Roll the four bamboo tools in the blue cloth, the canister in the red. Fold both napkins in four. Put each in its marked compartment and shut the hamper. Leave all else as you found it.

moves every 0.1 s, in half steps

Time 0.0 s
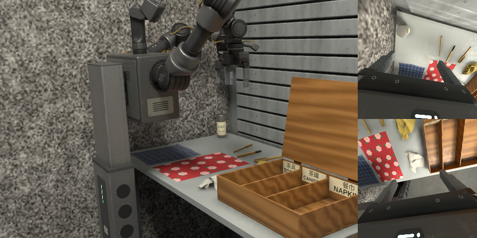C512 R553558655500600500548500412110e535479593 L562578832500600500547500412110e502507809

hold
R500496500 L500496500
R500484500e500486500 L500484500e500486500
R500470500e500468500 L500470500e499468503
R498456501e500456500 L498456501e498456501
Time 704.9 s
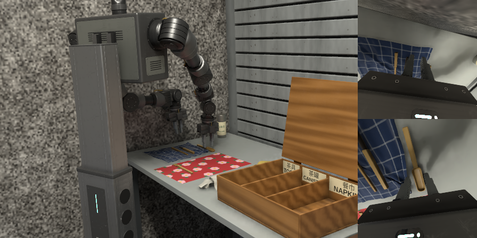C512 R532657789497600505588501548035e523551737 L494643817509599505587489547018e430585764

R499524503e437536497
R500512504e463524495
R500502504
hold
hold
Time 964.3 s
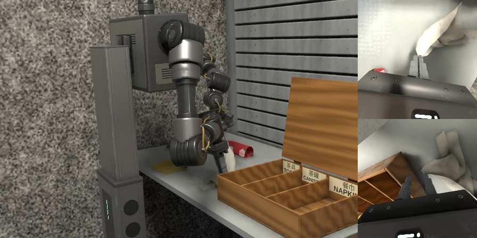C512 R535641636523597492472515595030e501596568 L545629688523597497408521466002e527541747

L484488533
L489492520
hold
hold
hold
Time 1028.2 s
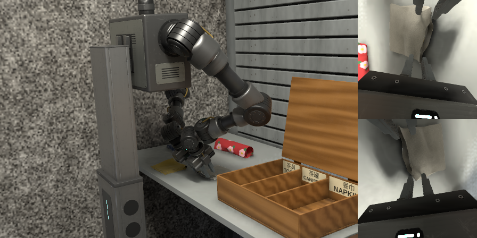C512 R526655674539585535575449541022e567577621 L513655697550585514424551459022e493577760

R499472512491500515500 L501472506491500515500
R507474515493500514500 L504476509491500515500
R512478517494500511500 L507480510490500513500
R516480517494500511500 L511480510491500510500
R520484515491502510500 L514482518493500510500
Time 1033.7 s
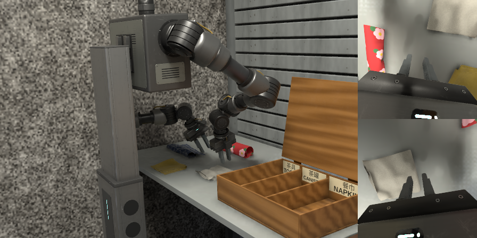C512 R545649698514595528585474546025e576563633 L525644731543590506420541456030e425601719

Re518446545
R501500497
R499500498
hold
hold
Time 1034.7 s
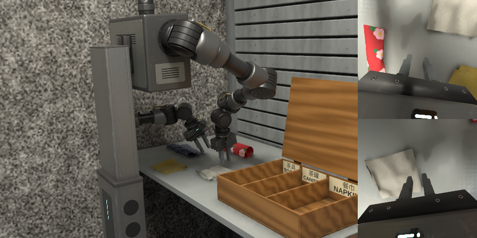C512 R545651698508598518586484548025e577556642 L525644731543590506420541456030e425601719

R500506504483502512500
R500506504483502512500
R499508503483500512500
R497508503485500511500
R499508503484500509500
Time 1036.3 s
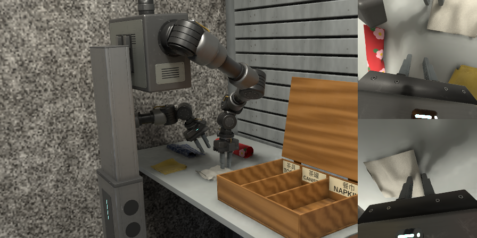C512 R545658699494600497587506548025e568557653 L525644731543590506420541456030e425601719

R501506502
R500506500
R500506500
R500506500
R500506500
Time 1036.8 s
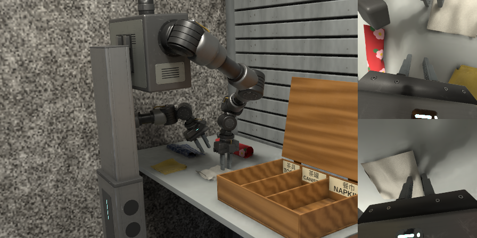C512 R545660700494600497587507548025e567558654 L525644731543590506420541456030e425601719

R499506498
R500506500
R500504500
hold
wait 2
R500502500
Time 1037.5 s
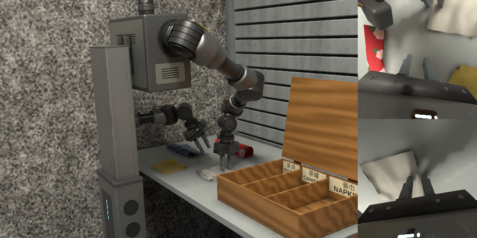C512 R545661700494600497587507548025e567559654 L525644731543590506420541456030e425601719

hold
hold
R500500500
hold
hold
hold
R500502500
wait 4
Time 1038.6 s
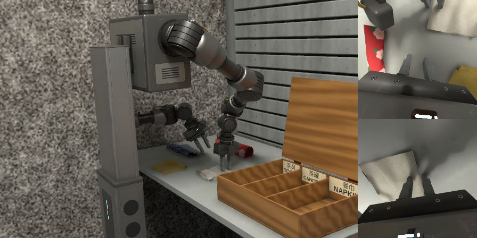C512 R545661700494600497587507548025e567559654 L525644731543590506420541456030e425601719

R500500500500502500475
R499500498
R497502497500500500500
R497502497
R495502498
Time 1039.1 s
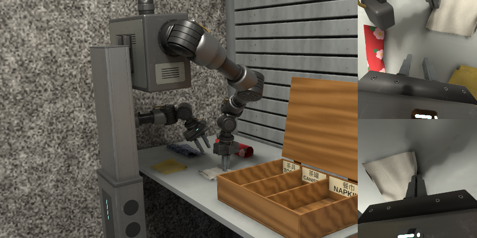C512 R544661699494600497588507548003e567559653 L525644731543590506420541456030e425601719

R497502497
R497502497
R497502497
R495502498
R495502498
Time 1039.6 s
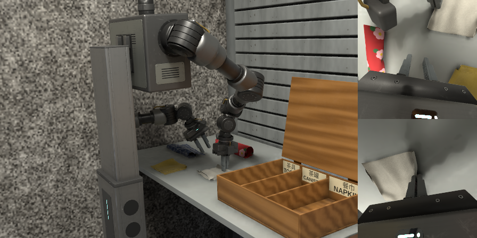C512 R543661699494600497588506548003e567559653 L525644731543590506420541456030e425601719

R497502497
R496502495
hold
R497500497
hold
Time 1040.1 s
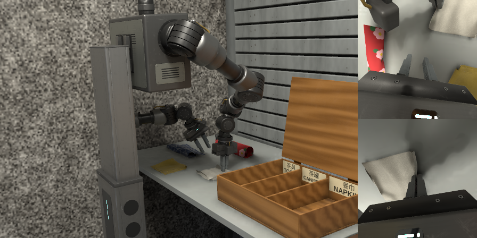C512 R543661698494600497588507548003e567560653 L525644731543590506420541456030e425601719

hold
R500502500
hold
R500496500
R500490500
R499480498
R497472499
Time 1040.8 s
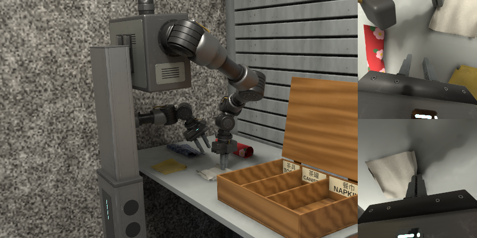C512 R542659698494600497588506548002e568559652 L525644731543590506420541456030e425601719

R495466498502500499500
R489466496505500496500
R489470494506500495500
R491474495506500495500
R493478494505500498500
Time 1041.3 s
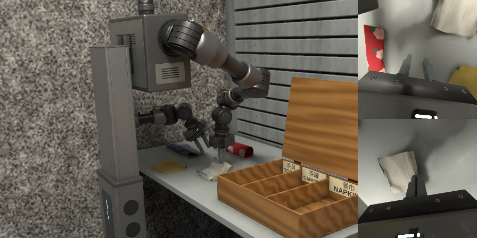C512 R540651697498600502588501548002e572556650 L525644731543590506420541456030e425601719

R494484496504500498500
R495492498502500499500
hold
hold
hold
R499486498
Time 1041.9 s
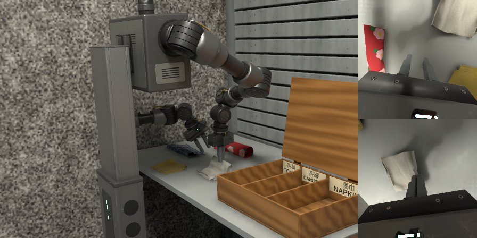C512 R539649697498600503588500548002e573555649 L525644731543590506420541456030e425601719

R496470495
R493454494
R491444495503500501500e520456511
R491438495e524440515
R494438492e523432518
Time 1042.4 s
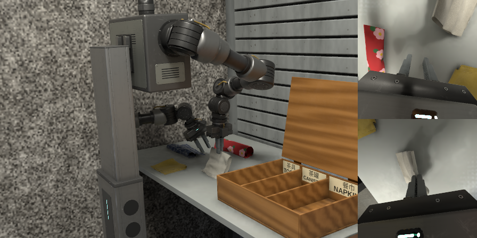C512 R538637696498600505588499548002e577546650 L525644731543590506420541456030e425601719

R498440490e522432514
R504438489499500503500e521436508
R510438489e521432504
R514440487499500503500e522430499
R516442486497500503500
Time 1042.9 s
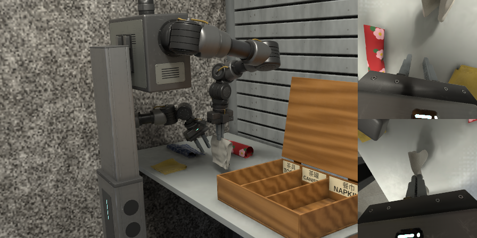C512 R539623693497600505588500548002e583529652 L525644731543590506420541456030e425601719

R518444487
R518446487
R515454489499500503500
R512466492e510466489
R508478494e505464498
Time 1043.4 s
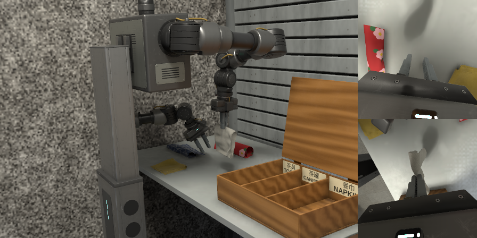C512 R543609690495600504588503548002e587518648 L525644731543590506420541456030e425601719

R503488497e504478498
hold
hold
R502500499
hold
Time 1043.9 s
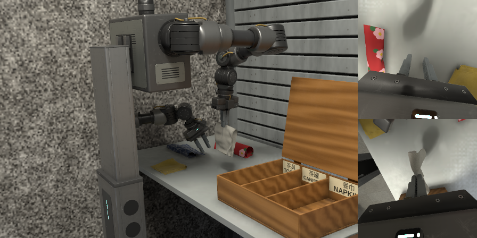C512 R544607690494600504588503548002e588515648 L525644731543590506420541456030e425601719

hold
hold
hold
hold
hold
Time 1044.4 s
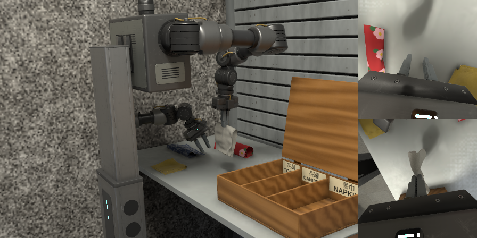C512 R544607690495600504588503548002e588515648 L525644731543590506420541456030e425601719

hold
hold
hold
hold
hold
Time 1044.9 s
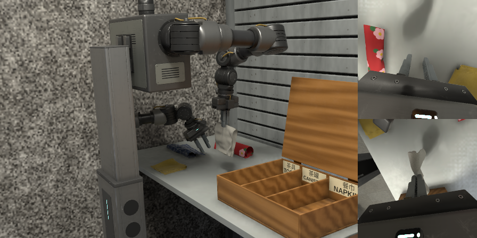C512 R544607690495600504588503548002e588515648 L525644731543590506420541456030e425601719

R512492488
R527482473498500501500
R542472457
R552468444496500502500
R557468435
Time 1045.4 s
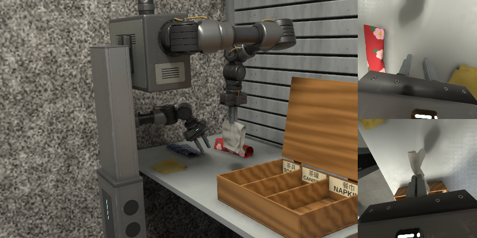C512 R553601680494600502588504548002e593511638 L525644731543590506420541456030e425601719

R555472432
R552478431497500499500e522474418
R549484428e518474418
R547490424496500500500
R546496421
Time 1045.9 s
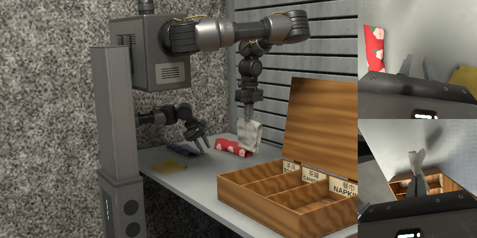C512 R566597661494600500588505547002e598504616 L525644731543590506420541456030e425601719

R543500420497498499500
R541500420
R541500420497500499500
R541500420
R539500419497500499500e488490414
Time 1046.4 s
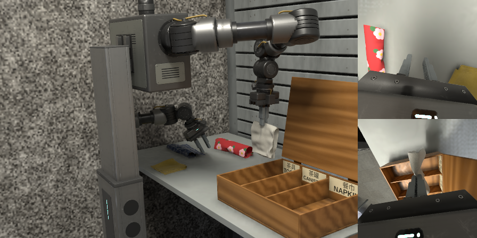C512 R576597643494600499588506548002e598504591 L525644731543590506420541456030e425601719

R536502418
R533502417499500498500
R532502415
R532500414
R531502416
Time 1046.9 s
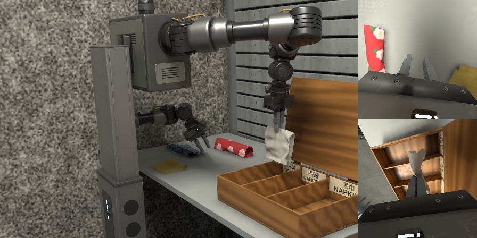C512 R586597619495600498588505548002e592504567 L525644731543590506420541456030e425601719

R529502417
R528502415
R524504412
R520506412e452504432
R514506413499500498500e449504431
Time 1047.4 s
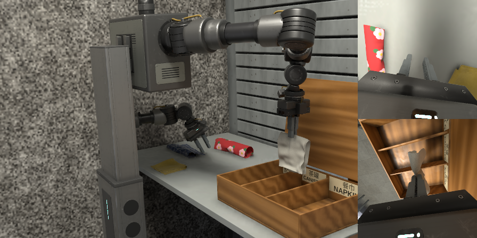C512 R592598596495600498588505548002e581505547 L525644731543590506420541456030e425601719

R507506413501500497500e442508429
R497510414501500497500e439514431
R490512413500500496500e433514433
R485514412500500496500
R484514415
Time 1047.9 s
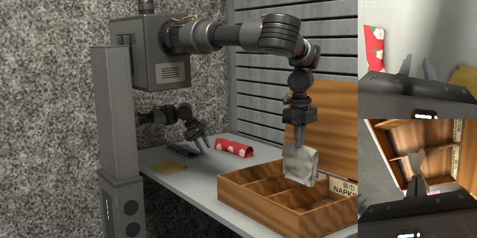C512 R591601573498600499588502548002e564508529 L525644731543590506420541456030e425601719

R484514424501500497500
R486512434501500497500
R489508450501500497500
R493504466
R496502482
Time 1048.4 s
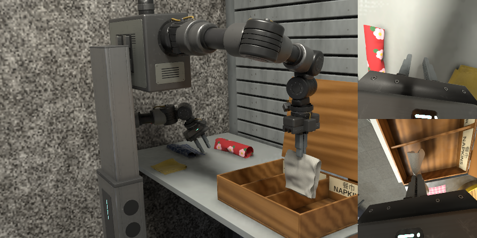C512 R588604560500600501588500548002e550511520 L525644731543590506420541456030e425601719

hold
hold
hold
hold
hold
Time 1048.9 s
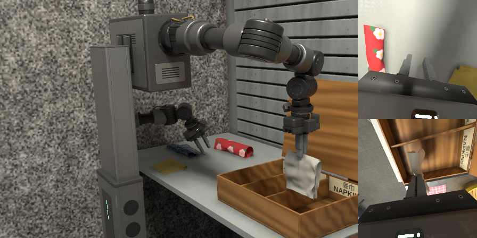C512 R588604559500600500588500548002e549512520 L525644731543590506420541456030e425601719

hold
R494508496
R486520493
R478532490
R473538488
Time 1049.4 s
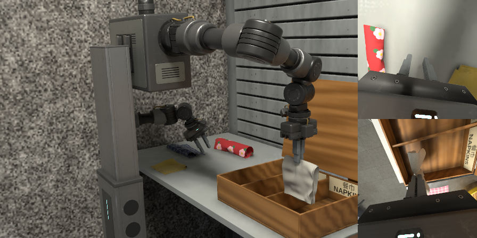C512 R585609558499600500588501548002e548512519 L525644731543590506420541456030e425601719

R472542486
R475542487
R477544488
R480546489
R483544492
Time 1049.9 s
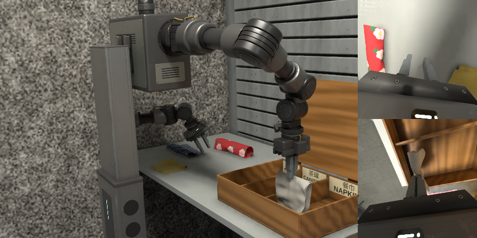C512 R579619555499600500588501548002e547513519 L525644731543590506420541456030e425601719

R487538495
R489528496
R494518496
R497510499
hold
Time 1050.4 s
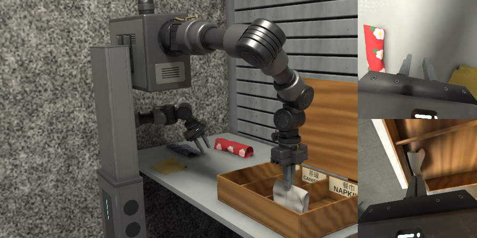C512 R577626554500600500588500548002e549513520 L525644731543590506420541456030e425601719

R498500501
hold
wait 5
R497502497
R493508494
R498516496
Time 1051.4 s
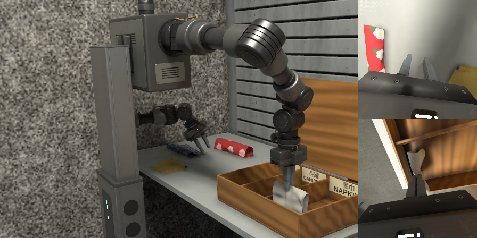C512 R576627553500600500588500548002e549513520 L525644731543590506420541456030e425601719

R507520501
R514522507
R518522512
R520522511
R520520511e523512518
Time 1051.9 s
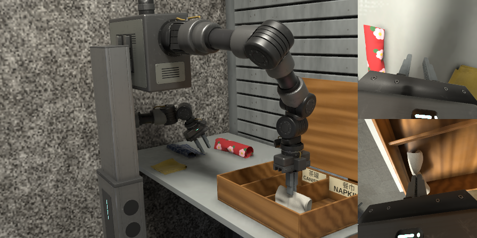C512 R580633555499600500588500548002e556514524 L525644731543590506420541456030e425601719

R517520510e518516516
R516522511
R518522512
R521522513
R520522511
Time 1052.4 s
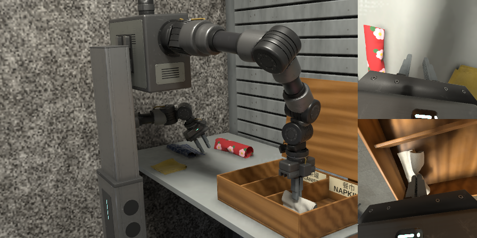C512 R585638557499600500588500548002e563518529 L525644731543590506420541456030e425602719

R517522510
R517520510
R517522510
R517522510
R517522510
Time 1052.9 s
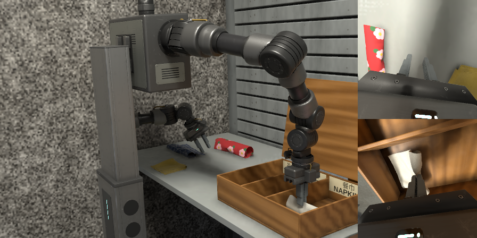C512 R589644560499600500588500548002e568522534 L525644731543590506420541456030e425602719

R518522512
R517522510
R517520510
R514518507
R510512507
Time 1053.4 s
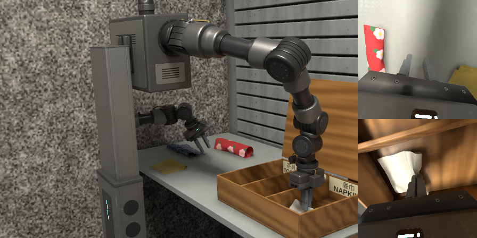C512 R593649562499600500588500548002e572526539 L525644731543590506420541456030e425602719

R506508504
R503504503
hold
hold
R503506503
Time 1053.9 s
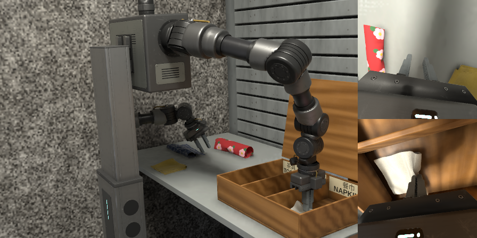C512 R595651563500600500588500548002e573527541 L525644731543590506420541456030e425602719

R506514504
R509518505
R507518506
R507516506
R506514504
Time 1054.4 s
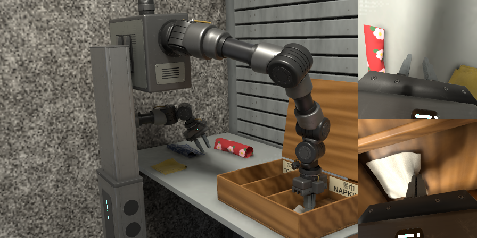C512 R597656564499600500588500548002e575531544 L525644731543590506420541456030e425602719

R505510502
hold
hold
hold
R505496502500500500521
R510490507
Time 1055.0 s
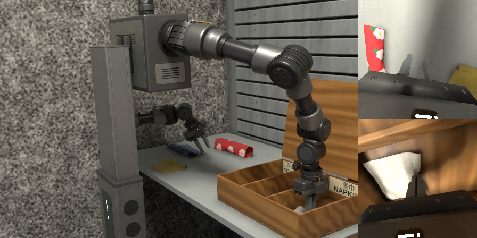C512 R598656564500600500588500548002e576532545 L525644731543590506420541456030e425602719

R512486508
R509484505
R509484505
R509482505
R506474504
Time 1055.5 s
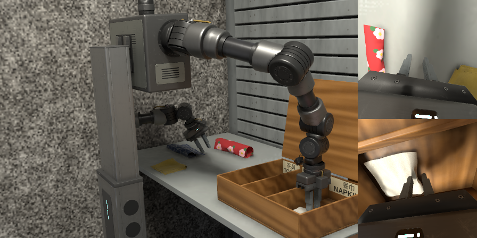C512 R600652566500600500588500548023e576529545 L525644731543590506420541456030e425602719

R502460504
R502444505
R501430506
R499422507
R497424508500500500500
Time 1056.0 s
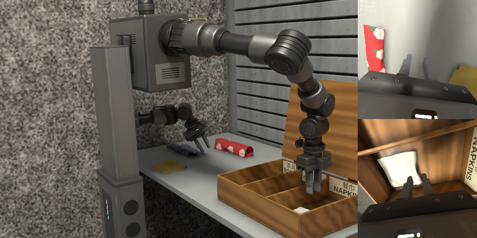C512 R600635567500600500588500548023e572521538 L525644731543590506420541456030e425602719

R497432508e484466479
R495440509
R496454506
R498468505
R497484503
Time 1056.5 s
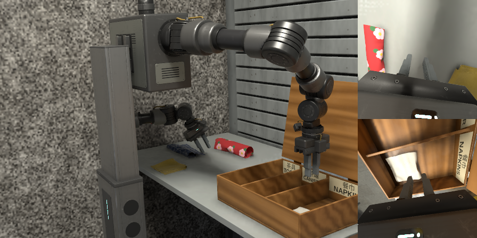C512 R600623569500600500588500548023e568515533 L525644731543590506420541456030e425601719

hold
R500500500
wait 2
Le500500515
Le500498544
Le503496566
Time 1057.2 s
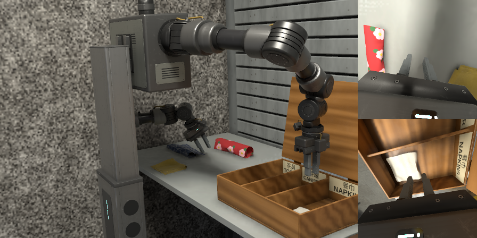C512 R600623569500600500588500548023e568515533 L525644731543590506420541456030e425601723

Le507494574
Le512490576
Le516488576
Le522484578
Le526480578
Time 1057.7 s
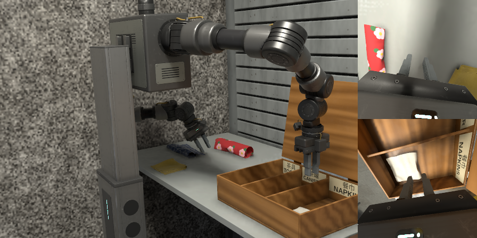C512 R600623569500600500588500548023e568515533 L525644731543590506420541456030e428598744

Le532474582
Le538472580
Le544468579
Le547464575
Le551460571
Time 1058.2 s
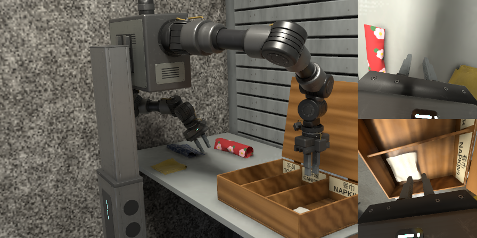C512 R600623569500600500588500548023e568515533 L526644731543590506420541456030e438590766

Le554456568
Le558452562
Le562450556
Le564450550
Le565450543
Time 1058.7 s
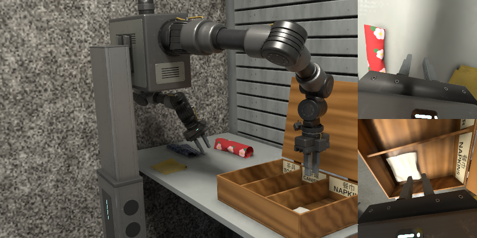C512 R600623569500600500588500548023e568515533 L526644731543590506420541456030e453578781

Le570448539
Le573446531
Le574444524
Le576442519
L498502501e571448512
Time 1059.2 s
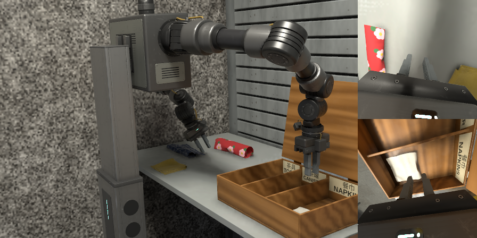C512 R600623569500600500588500548023e568515533 L526644731543590506420541456030e471563789

Le548466505
L498500501
hold
hold
hold
